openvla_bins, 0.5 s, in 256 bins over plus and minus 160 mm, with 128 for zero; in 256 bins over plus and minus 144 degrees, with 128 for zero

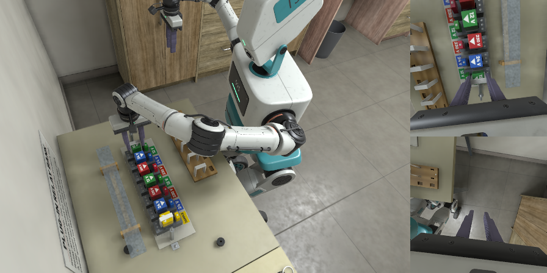R -155 -409 1244, -10 60 79, -45 -74 50, 31. L -266 29 1032, -9 60 80, -89 31 -34, 43. Base. Camera 952, 10 -60 -80

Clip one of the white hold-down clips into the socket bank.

128 128 128 128 128 128 61 126 138 141 128 128 128 65 128 128 128
